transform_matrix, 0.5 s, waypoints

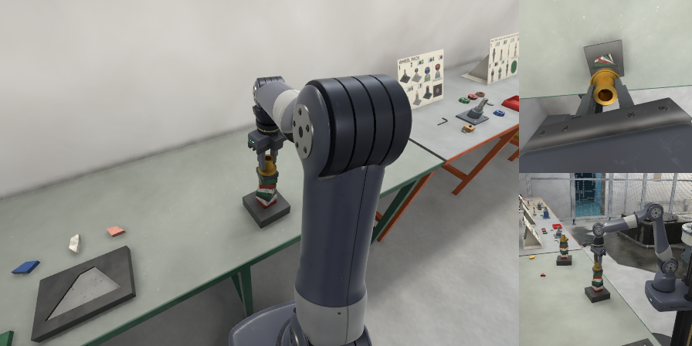R 514 -22 238, 0 0 -100, 42 -91 0, 35. Base. Camera 19 133 705, 69 -18 -70, -25 -97 0
matrix: 0.908 0.419 0.000 0.514 0.419 -0.908 0.000 -0.022 0.000 0.000 -1.000 0.238; gripper: 0.035
base: 0.000 0.000 0.000

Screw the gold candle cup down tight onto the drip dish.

matrix: 0.963 -0.268 -0.001 0.514 -0.268 -0.963 -0.001 -0.022 0.000 0.001 -1.000 0.237; gripper: 0.000
